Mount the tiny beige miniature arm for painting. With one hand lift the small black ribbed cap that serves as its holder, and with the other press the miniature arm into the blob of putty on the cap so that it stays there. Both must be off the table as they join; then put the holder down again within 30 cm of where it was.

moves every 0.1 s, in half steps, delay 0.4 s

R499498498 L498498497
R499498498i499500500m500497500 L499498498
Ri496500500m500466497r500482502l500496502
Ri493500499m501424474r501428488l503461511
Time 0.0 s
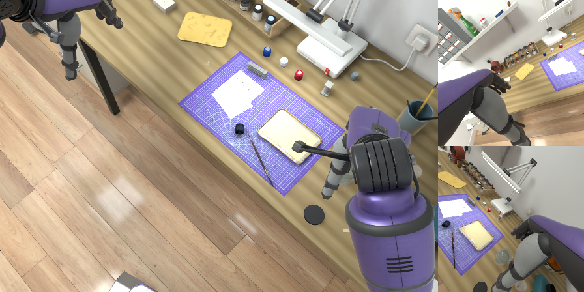C564 R581718348500600500547500588168t526482716i537682718m507683719r478684713l451681680e594716224 L419703423500600500453500412168t526519716i537317718m507317719r478316713l451319680e309696353

Ri492500499m503409433r503399448l510408492
Ri494501499m503439428r504420408l513398442
Rm503477452r504466429l508440422
Ri499500500r501495469l502487443
Rm500499490l500501480
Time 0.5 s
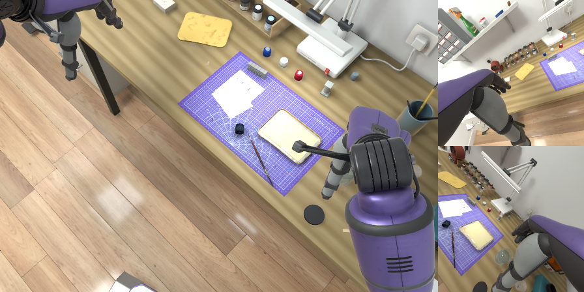C564 R581718348500600500547500588142t526481716i531682718m508617701r478626707l453650690e594716224 L419703423500600500453500412168t526519716i537317718m507317719r478316713l451319680e309696353

Rm500500493r500500496l501500496
Rm500500495l501500497
Rr500500496 Li498500500m500512500r500503500
Rr500500497l501501498 Li495500500m500545491r500534500l501514507
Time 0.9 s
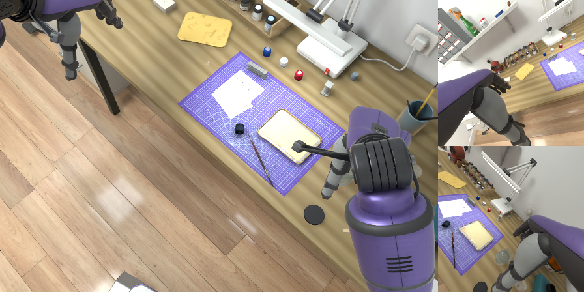C564 R580718348500600500547500588122t526481716i526683717m511576637r483569623l463566613e594716224 L419703423500600500453500412168t526519716i537317718m507317719r478316713l451319680e309696353

Rr500501497l500501498 Li492500499m501586458r501589476l506562509
Li493500499m503585422r504603424l512604474
Rl500501499 Lm504548434r504563411l511588423
Li498500500r502518445l506539426
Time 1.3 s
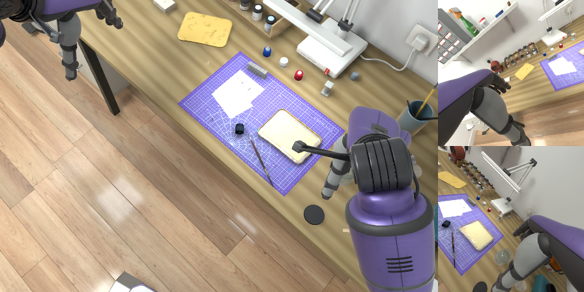C564 R581718348500600500547500588122t526481716i526683717m511576630r483569618l463567606e594716224 L419703423500600500453500412168t526519716i535318718m507327719r478320713l451320680e309696353

Lm501503488r501501485l500503461
Lm500501492r501500496l500496489
Lm500500494r501500496l501498494
Rt500508501i500485502 Lt500492502i500515502r500499494l501499496
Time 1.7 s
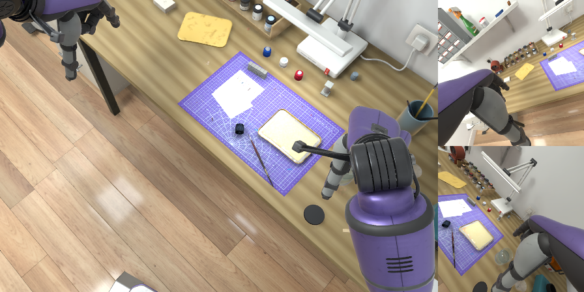C564 R581718348500600500547500588122t526481716i526683717m511576630r483570616l463568604e594716224 L419703423499600500453500411122t526519716i527318717m510423640r482430628l463435629e309696353

R496498500500498500500t500512501i500481502 L501498497500502500500t500488502i500518502
R490498503500494500500t500513501i500485501 L502500496t500488501i500514501l500500499
R485498506500490500500t500513500i500488500 L506502494500504500500t500489500i500511500
R479496508500484500500t500513500i500488500 L508504493500508500500t500491500i500511500
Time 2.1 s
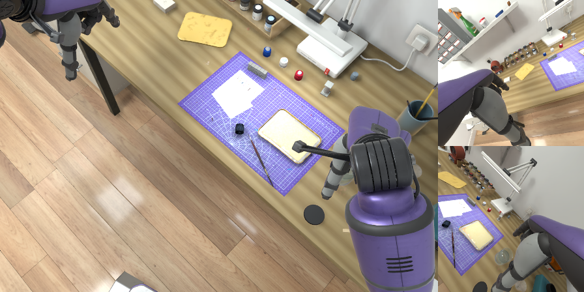C564 R581718348500600500547500588122t526481716i526683717m511576630r483570616l463568604e594716224 L419703423500600500453500412122t526519716i527318717m510424631r483431620l463432607e309696353

R474496511500480500500t500512500i500488500 L510506494500510500500t500490500i500511500
R470496516500478500500t500512500i500488500 L512508493502510499500t500490500i500511500
R466498518500476500500t500512500i500488500 L516510491501512497500t500491500i500511500
R464498517500474500500t500511500i500488500 L519512489499516498500t500491500i500511500
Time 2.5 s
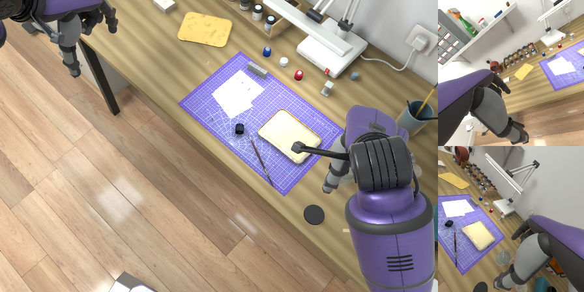C564 R578719349500600499542501591090t527501718i527658719m511576630r483570616l463568604e593716225 L420704423499600500451499413093t527501718i527342720m511424630r483430616l463432605e309696353

R464498517501472502500t500510500i500488500 L520512491500518500500t499491500i499511500
R465498519501472502500t500510500i500488493 L523514491502518499500t500491500i500512498
R466500518501474502500t500510500i501488486 L522514490501516497500t500491500i500512490
R464498517501474502500t500510498i502488480 L522516490499518498500t500490499i501511485
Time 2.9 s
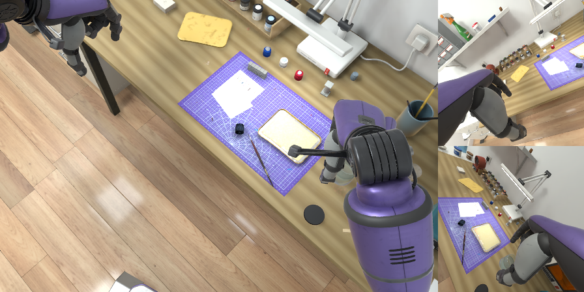C564 R572718353501600498525502597066t526516718i527641719m511576630r483570616l463568604e593714228 L423706421499600500443500418073t527489718i527357720m511424630r483430616l463432605e310698352

R464498517501474502500t500510492i502490487 L522516490499518498500t500490499i502511482
R465500519501472502500t501509486i501497494 L523514489501518497500t500490497i502510489
R465502519501472502500t501508484i500498499 L523514489501518497500t500489490i502510495
R465504519501474502500t501510488 L523514489501518497500t501489485
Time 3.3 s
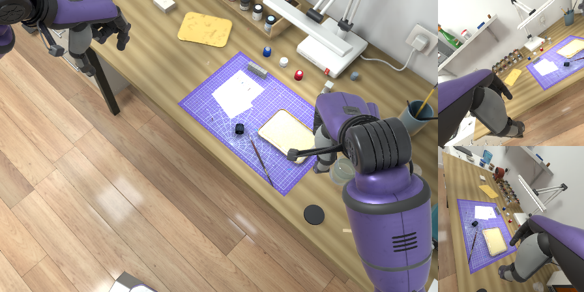C564 R565719357501600497504503600044t526529718i528623708m511576630r483570616l463568604e591712232 L428710420499600500433499426052t527477718i527374712m511424630r483430616l463432605e311699352

R465506519501474502500t500506501i500495499m500500499r500500498l501500499 L524516490499518498500t502489482i501506500
R466510520501474502500t499497505i500499500m500500501r500501500l501500500 L524516490500518500500t502490488
R467508519501474502500t500499498m500500501r500501500 L524514490502518499500t501492495
R467510519501474502500t501503492r500500501 L524514490501518497500t500493499
